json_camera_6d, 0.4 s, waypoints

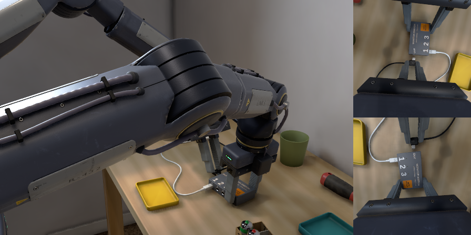R 136 155 815, -8 86 50, 83 -22 51, 55. L 88 113 902, 24 97 4, -82 23 -52, 16. Camera 485, -1 -92 -39
{"right": {"position": [0.136, 0.155, 0.815], "rotation": [-0.550, -0.462, 0.696, 0.831, -0.220, 0.511], "gripper": 0.055}, "left": {"position": [0.088, 0.113, 0.902], "rotation": [0.511, -0.095, -0.854, -0.824, 0.228, -0.519], "gripper": 0.016}}

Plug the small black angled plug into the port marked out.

{"right": {"position": [0.136, 0.155, 0.815], "rotation": [-0.551, -0.460, 0.696, 0.830, -0.220, 0.512], "gripper": 0.045}, "left": {"position": [0.089, 0.114, 0.902], "rotation": [0.511, -0.094, -0.854, -0.824, 0.228, -0.518], "gripper": 0.000}}
